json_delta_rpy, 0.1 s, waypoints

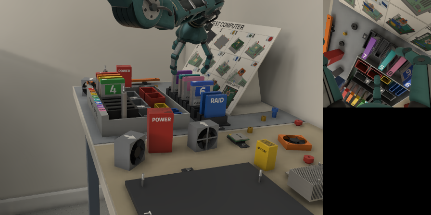R 474 397 129, -4 25 -97, 11 -96 -26, 138, tips 0 -116 131, 50 29 152, -50 29 152. Base. Camera 161 -608 331, 22 92 -32, 98 -22 3

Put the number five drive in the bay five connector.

{"arm": {"position": {"x": 6.2, "y": 1.2, "z": -28.0}, "rotation": {"roll": 0.2, "pitch": -0.6, "yaw": -0.1}, "thumb": {"thumb_x": 0.0, "thumb_y": -0.4, "thumb_z": 0.6}, "index": {"index_x": 0.7, "index_y": 0.2, "index_z": 0.7}, "middle": {"middle_x": -0.4, "middle_y": 0.5, "middle_z": 0.5}}, "base": {"forward": 0.5, "left": 0.0, "turn_left": -0.1}}
